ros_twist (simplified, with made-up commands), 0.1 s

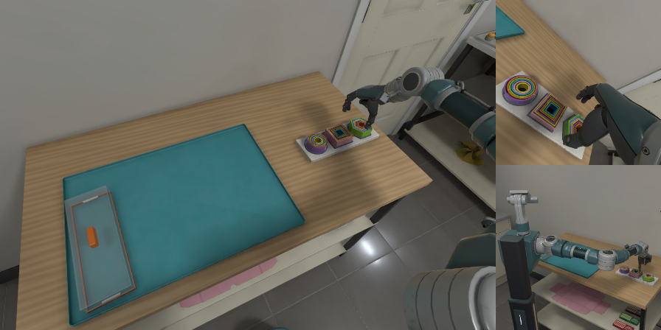R 344 -713 925, 1 -1 -100, 94 -35 1, 79, tips 15 0 124, 24 94 125, 6 94 126, -10 41 64, -22 40 58. Base. Camera 231 10 1493, 36 -47 -80, -77 -64 3

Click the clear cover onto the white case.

twist: {linear: {x: 0.092, y: 0.222, z: 0.029}, angular: {x: -0.02, y: 0.00, z: 0.45}}
gripper: {position: 0.079}
thumb: {thumb_x: 0.000, thumb_y: 0.000, thumb_z: 0.000}
index: {index_x: 0.000, index_y: 0.000, index_z: 0.000}
middle: {middle_x: 0.000, middle_y: 0.000, middle_z: 0.000}
ring: {ring_x: 0.000, ring_y: 0.000, ring_z: 0.000}
little: {little_x: 0.000, little_y: 0.000, little_z: 0.000}
cmd_vel: {linear: {x: 0.000, y: 0.000}, angular: {z: 0.00}}
